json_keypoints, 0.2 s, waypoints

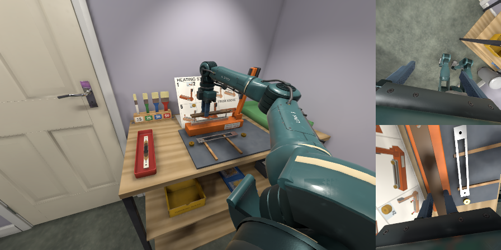R 478 -525 120, 0 1 -100, -91 40 1, 26. L 309 279 219, 0 0 -100, 0 -100 0, 110. Base. Head -42 29. Camera 97 -61 384, 65 -58 -49, -67 -74 0
{"right": {"points": [477.7, -526.2, 239.8, 498.6, -534.5, 119.7, 456.4, -515.8, 119.9]}, "left": {"points": [309.3, 278.8, 339.4, 309.3, 213.8, 219.5, 309.3, 343.8, 219.4]}, "base": [0.0, 0.0, 0.000], "head": [-0.736, 0.514]}

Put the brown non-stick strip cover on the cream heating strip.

{"right": {"points": [479.4, -527.6, 227.5, 489.2, -532.1, 107.5, 470.6, -523.7, 107.4]}, "left": {"points": [309.2, 278.7, 339.6, 309.1, 213.6, 219.6, 309.1, 343.6, 219.5]}, "base": [0.1, -0.2, 0.000]}
